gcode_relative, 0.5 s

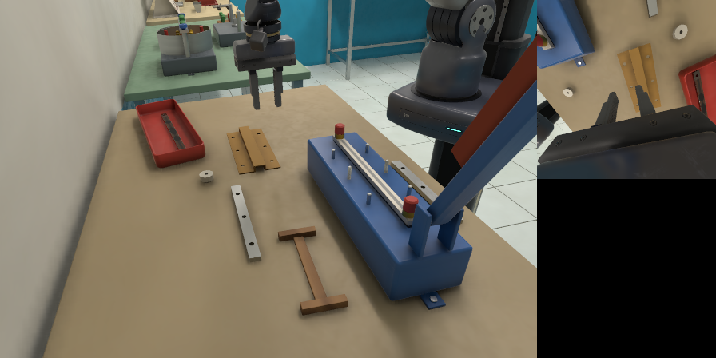R 514 -159 125, 0 1 -100, 87 -49 0, 34. Base. Camera 983 391 399, -54 -65 -54, -74 67 -5

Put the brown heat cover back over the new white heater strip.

G91 G1 X9.9 Y-45.4 Z-69.4
